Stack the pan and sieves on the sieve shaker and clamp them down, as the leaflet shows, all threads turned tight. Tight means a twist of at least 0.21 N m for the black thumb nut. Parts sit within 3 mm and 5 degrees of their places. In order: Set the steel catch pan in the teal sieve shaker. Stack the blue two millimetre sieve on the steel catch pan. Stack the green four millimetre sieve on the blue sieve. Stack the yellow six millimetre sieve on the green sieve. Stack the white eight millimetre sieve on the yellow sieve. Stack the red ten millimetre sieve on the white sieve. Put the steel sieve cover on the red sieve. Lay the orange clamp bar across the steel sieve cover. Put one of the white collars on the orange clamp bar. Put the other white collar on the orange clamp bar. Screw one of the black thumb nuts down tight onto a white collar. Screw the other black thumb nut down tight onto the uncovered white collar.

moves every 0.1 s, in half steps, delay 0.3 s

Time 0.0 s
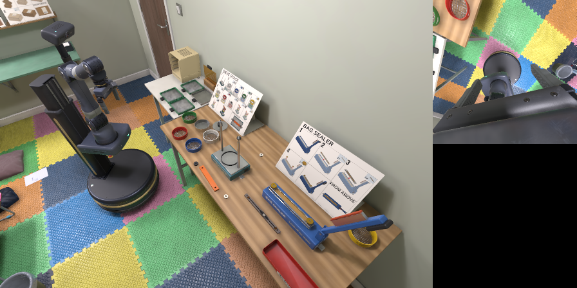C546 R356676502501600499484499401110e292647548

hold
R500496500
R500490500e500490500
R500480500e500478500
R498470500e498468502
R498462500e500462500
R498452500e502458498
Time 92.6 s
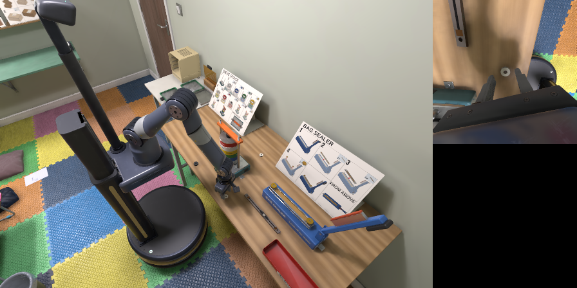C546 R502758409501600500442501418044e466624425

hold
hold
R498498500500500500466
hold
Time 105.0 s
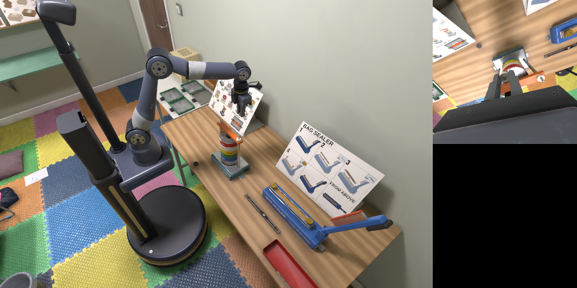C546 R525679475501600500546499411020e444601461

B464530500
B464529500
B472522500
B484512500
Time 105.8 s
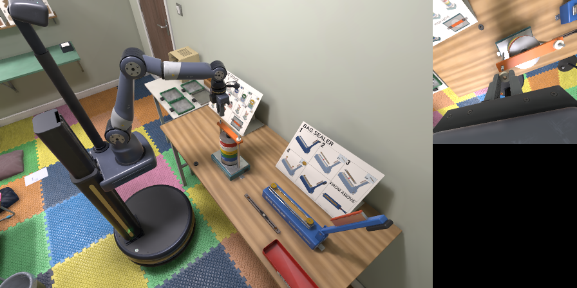C546 R500679478502600500546499411020e419600463

R496498500
R492502503
R487504509500498500500
R489502507
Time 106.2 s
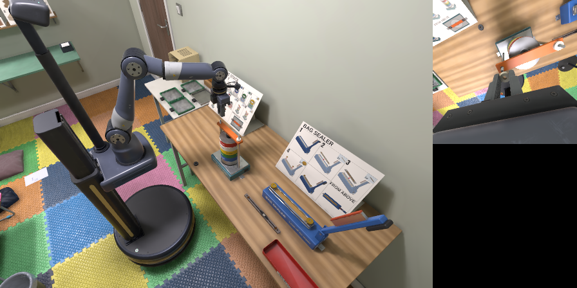C546 R501680478501600500546499411020e420601463

R494500503
hold
hold
R498498500
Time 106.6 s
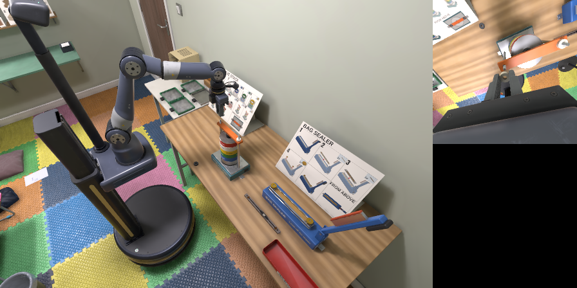C546 R499680479501600500546499411020e418600464

hold
R498502500
R500516498
R502530498
R502534498
R500532500
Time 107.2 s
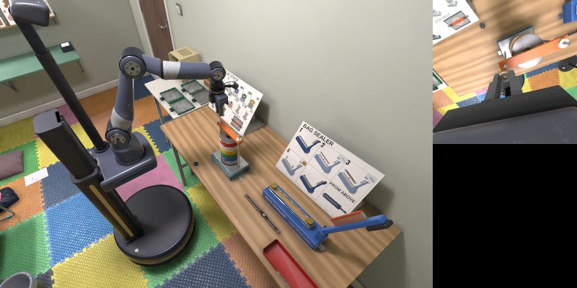C546 R499681479501600500546499411020e419600464

R498524500
R498518500
R498518498
R498524498
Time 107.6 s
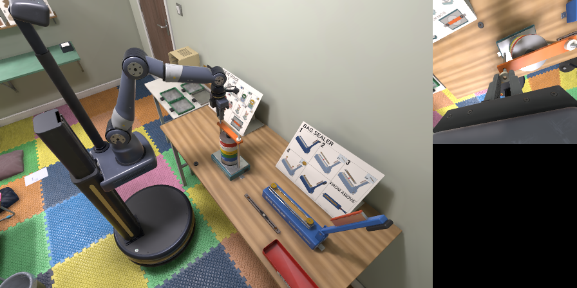C546 R499688479501600500546499411020e421601464

R498524500
R498522500
hold
hold
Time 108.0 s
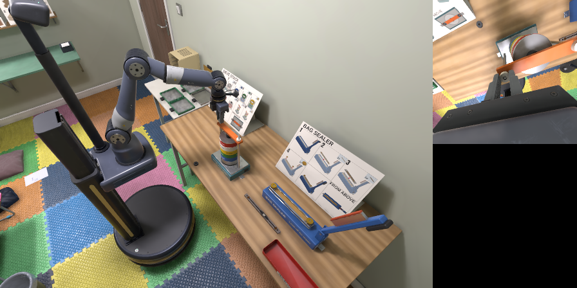C546 R499692479501600500546499411020e422602465

hold
R500500500500500500516
hold
hold
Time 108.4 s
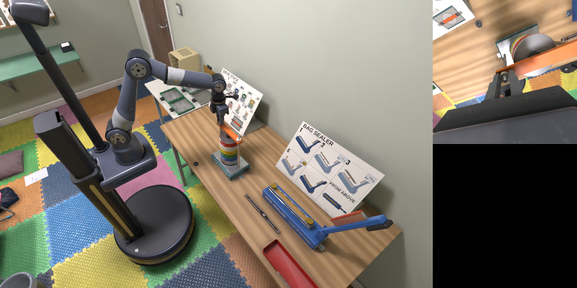C546 R499695479501600500546499411020e423602465

hold
R498500498
hold
hold
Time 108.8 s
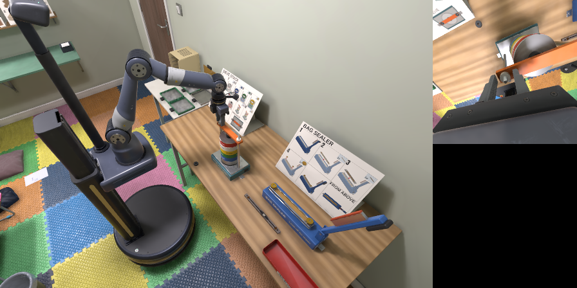C546 R499695479501600500546499411036e423603465

hold
R500482500502498500500
R504468504
R517474517500496500500
R533496535500492500514
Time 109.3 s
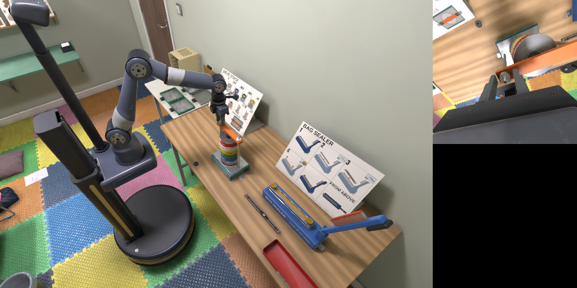C546 R500694479501600500547500412036e423602465

R542530548500486502500
R543560556500482500500
R539580556500482500500
R534586551500482500500
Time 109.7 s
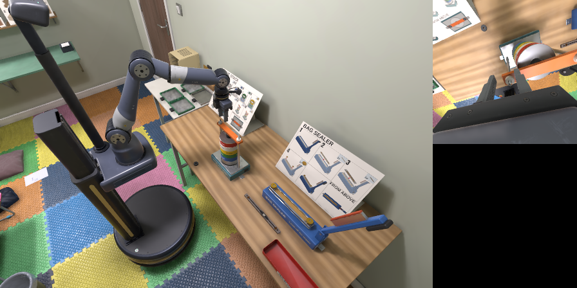C546 R506693486501600501552500415050e428606468

R528588545500482498500
R526590542500480498500
R525592540500480498500
R525594538502480498500
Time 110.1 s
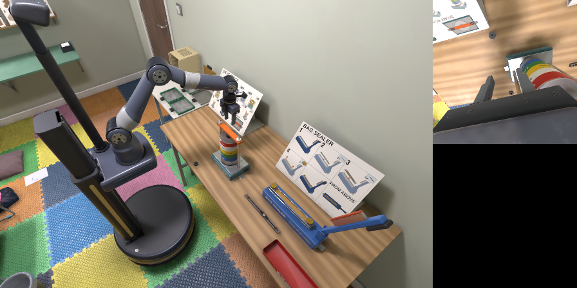C546 R513709496500600500562500422050e438615473

R527594538502482500500
R527592536500482500500
R525588534500482498500
R523580530500484498500
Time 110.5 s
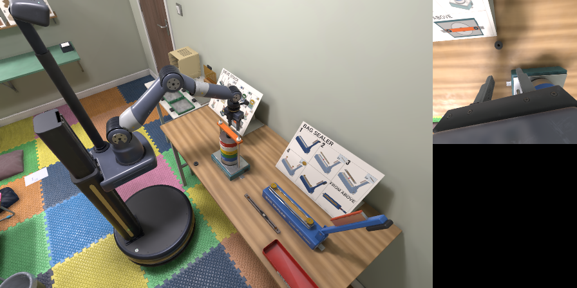C546 R520732506500600500574500433050e450633482

R520564526500488498500
R514546519502492498500
R509526511502496498500
R503514506500498500500
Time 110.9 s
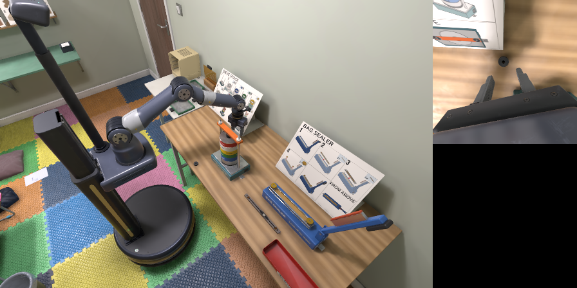C546 R525749513500600500581500442050e456649487

R500506502
hold
hold
hold
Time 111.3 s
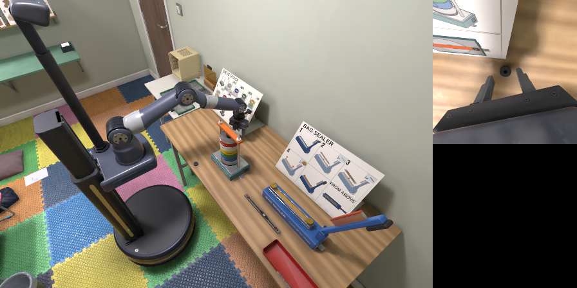C546 R526754515500600500583500444050e457654488

R500516498
R500534498
R500540498
R500528500500500498500
R498516498
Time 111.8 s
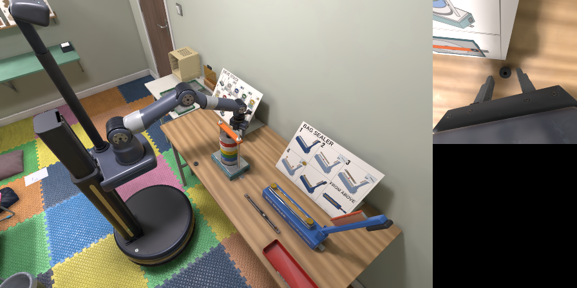C546 R527758515500600500583500444050e458657488

hold
hold
R498498500500500500467
hold
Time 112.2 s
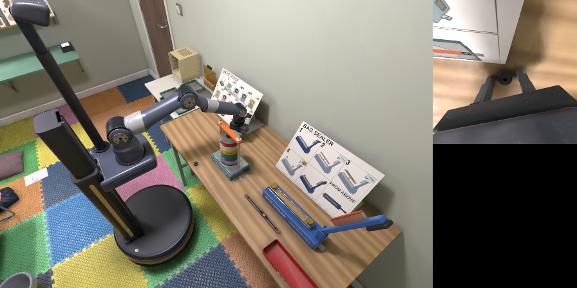C546 R527762515501600500583499444050e459659488

hold
hold
hold
hold
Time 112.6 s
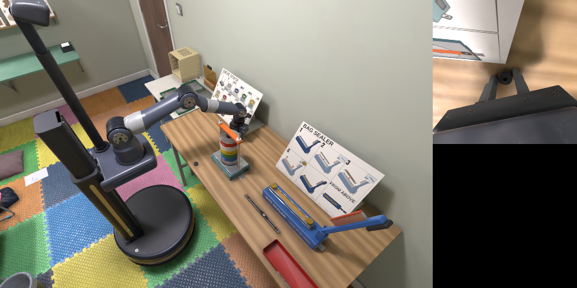C546 R527762515501600500583499444028e459659488

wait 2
R500478498500498500500
R498456498500496500500
R495428494500490500500
R489414487500484500500
R484402479500480500500
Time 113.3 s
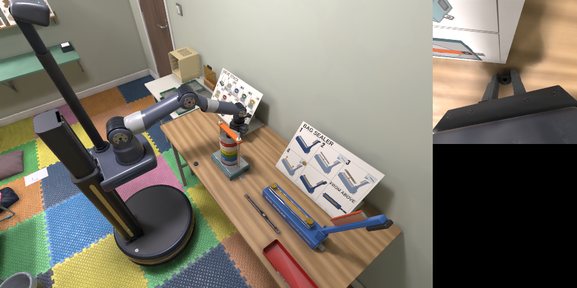C546 R527760515501600500583499444028e459658488

R480404474500478502500
R476400472500478502500
R475404470500476500500
R473406468500476500500
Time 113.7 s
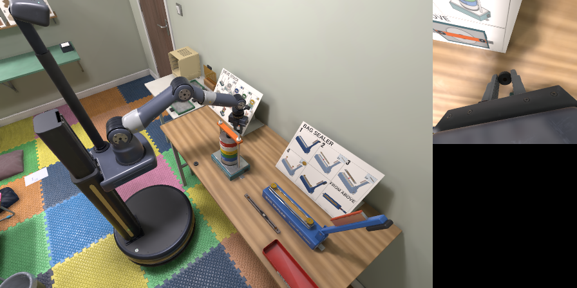C546 R524740512501600500589499455027e453640485

R471408465500478502500
R469410463500478502500
R467408461498476500500
R465410461498476500500
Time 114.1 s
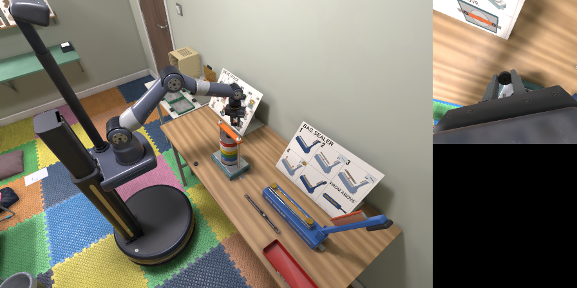C546 R520722506501600501595499470027e447628480

R463412459500476500500
R462416453500478502500
R460420448500478502500
R461430444500480500500
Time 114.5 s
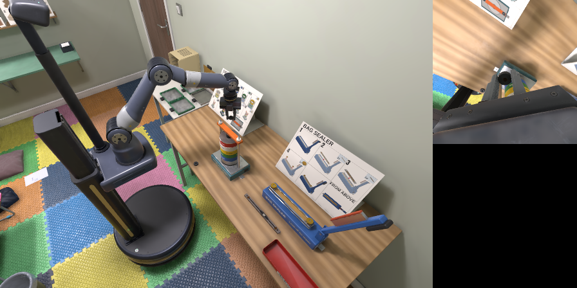C546 R512701497501600500599499489027e434612473

R462444447500482500500
R470462455500486500500
R477474466500490500500
R486486477
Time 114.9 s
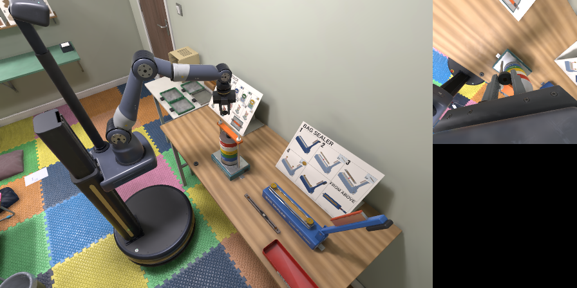C546 R505686487501600501600499503027e425604468

R493492485498498502500
R497498494
R498500498500500500500
hold
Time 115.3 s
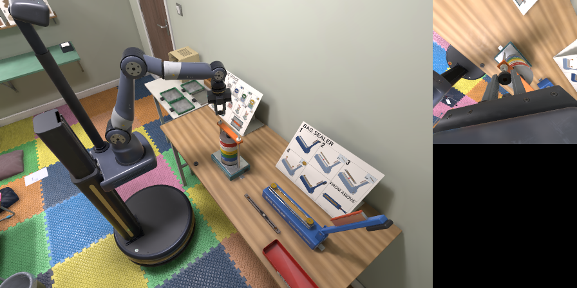C546 R500680480502600501599498511027e419600464

hold
R500516500
R500532502
R498538502
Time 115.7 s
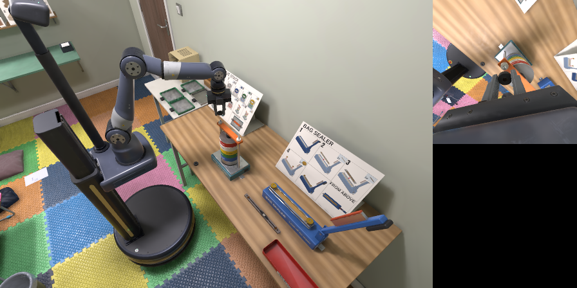C546 R499680479501600500599499511028e419600464

R498530500
R498522498
R500516498
R498516500
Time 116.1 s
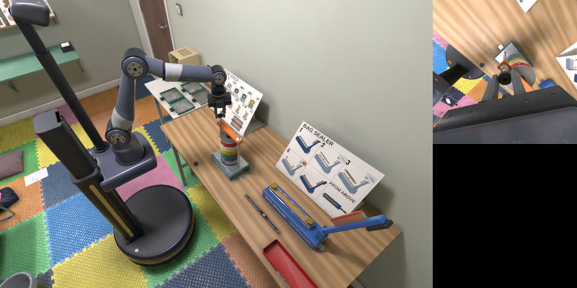C546 R499686479501600500599499511027e420601464

R498516500
R500514500
hold
hold
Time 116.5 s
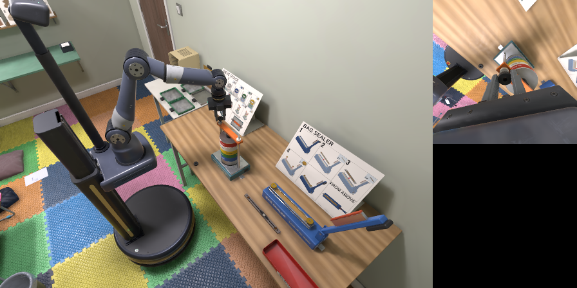C546 R499691479501600500599499511027e422602465

R500498498500522498500
R500498498500548498500
R500498498500576500500
R500498498500596500500
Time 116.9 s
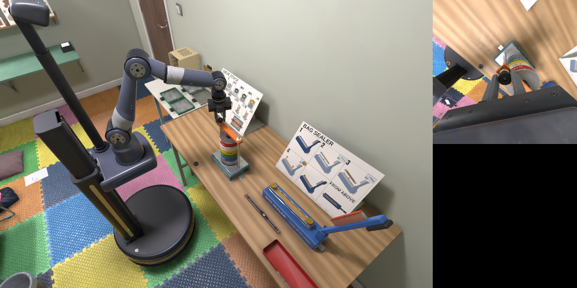C546 R499692479501600500600499510027e422602465

R500498500500604498500
R500498500500602498500
R498498500500578500500
R498498500500550500500
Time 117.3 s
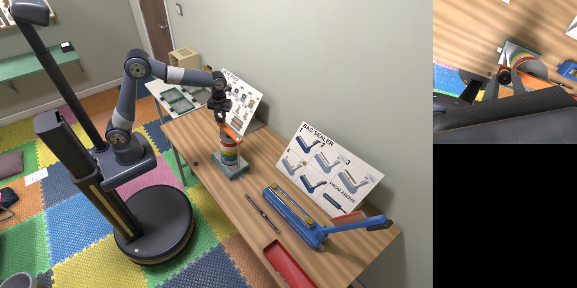C546 R499692479501600500592499461027e422602465

R498498500500538500500
R498498500500536500500
R498498500500534498500
R498498500500540498500
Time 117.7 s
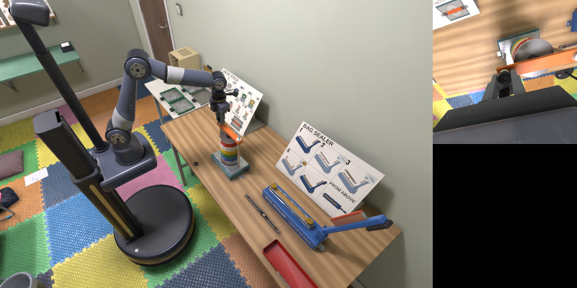C546 R499692479501600500552500414027e422602465

R498498500500564500500
R498498500500586500500
R498498500500574500500
R498498500500550500500
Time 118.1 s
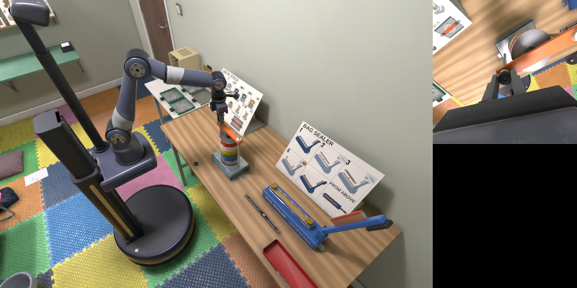C546 R499692479501600500523500403027e422602465

R498498500500540500500
R498498500500536500500
R498498500500534500500
R498498502500534500500
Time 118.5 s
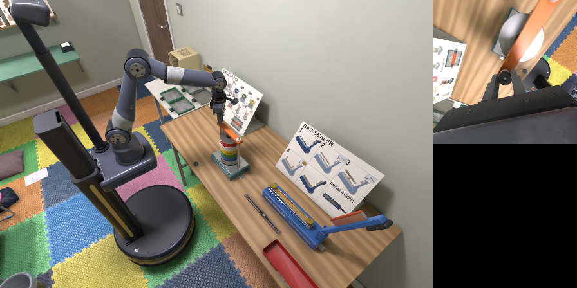C546 R499692479501600500475500403027e422602465

R498498502500534500500
R498498502500536500500
R498498502500536500500
R498498502500534500500
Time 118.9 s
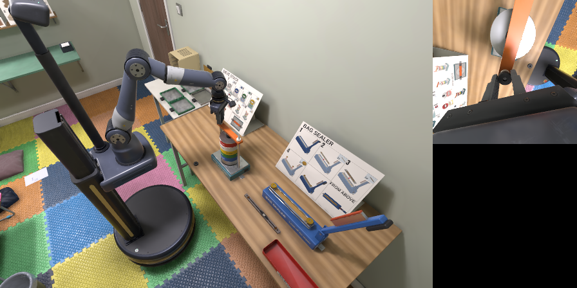C546 R499692479501600500450500413027e422602465

R498498502500534500500
R498498502500540500500
R498498502500566500500
R498498502500586500500
